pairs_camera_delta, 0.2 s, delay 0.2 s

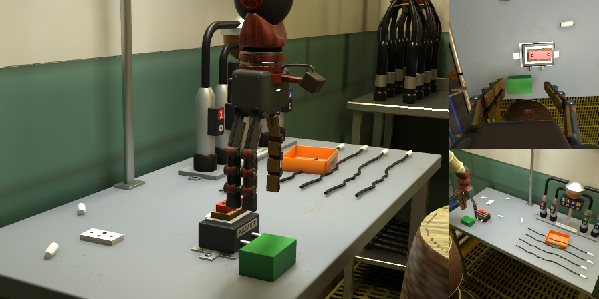R 50 60 958, -2 98 22, 48 -18 86, 93. Base. Camera 1259, 1 -98 -22

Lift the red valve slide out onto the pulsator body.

position x=-42 y=-15 z=+70 rotation rx=+0.1 ry=+0.2 rz=-0.4 grip=-20 | base forward=+0 left=+0 turn_left=+0.0
